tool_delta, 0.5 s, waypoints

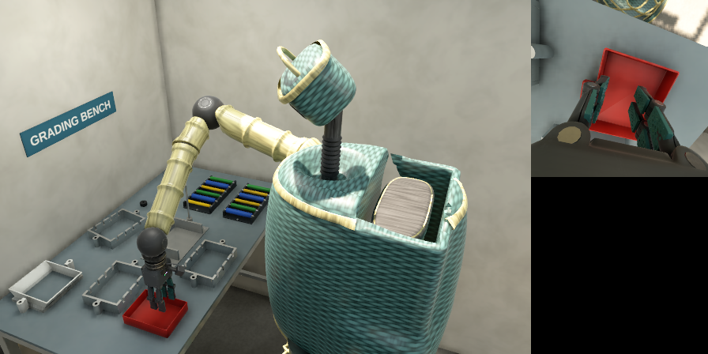R -338 1023 1006, 1 100 0, -36 0 -93, 44. Base. Camera 1084, 0 50 87, 100 1 0

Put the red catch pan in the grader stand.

R494486498 B500500500
